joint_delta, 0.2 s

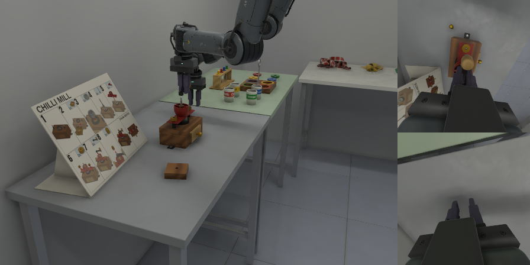R joints 17 4 0 52 -10 -69 96, 495 -274 54, 0 -1 -100, -100 -4 0, 26. L joints 10 -7 -28 82 -29 -94 -31, 417 -15 195, 1 0 -100, -100 -3 -1, 11. Torso joints 742. Base. Camera -202 1199 581, 38 -84 -38, -91 -42 0

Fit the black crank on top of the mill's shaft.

L503498504488500506497489 B500500500
